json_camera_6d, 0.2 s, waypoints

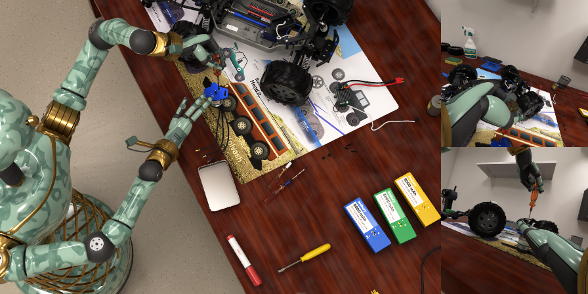R -97 -81 1821, 3 -43 90, 75 -59 -30, 25, tips 46 87 63, 22 120 81, 4 129 86. L 3 -190 1659, 68 65 33, -50 75 -44, 0, tips 12 -35 103, 14 -42 104, 6 -39 51. Camera 2443, -2 -36 -93
{"right": {"position": [-0.097, -0.081, 1.821], "rotation": [-0.662, -0.684, -0.307, 0.749, -0.589, -0.304], "gripper": 0.025, "thumb": [0.046, 0.087, 0.063], "index": [0.022, 0.120, 0.081], "middle": [0.004, 0.129, 0.086]}, "left": {"position": [0.003, -0.190, 1.659], "rotation": [0.537, -0.137, -0.833, -0.497, 0.746, -0.443], "gripper": 0.000, "thumb": [0.012, -0.035, 0.103], "index": [0.014, -0.042, 0.104], "middle": [0.006, -0.039, 0.051]}}

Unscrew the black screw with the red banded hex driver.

{"right": {"position": [-0.097, -0.081, 1.822], "rotation": [-0.659, -0.686, -0.309, 0.752, -0.588, -0.299], "gripper": 0.024, "thumb": [0.046, 0.087, 0.063], "index": [0.022, 0.120, 0.081], "middle": [0.001, 0.127, 0.088]}, "left": {"position": [0.001, -0.188, 1.658], "rotation": [0.504, -0.059, -0.862, -0.625, 0.664, -0.411], "gripper": 0.000, "thumb": [0.014, -0.058, 0.091], "index": [0.017, -0.025, 0.095], "middle": [0.005, -0.038, 0.053]}}
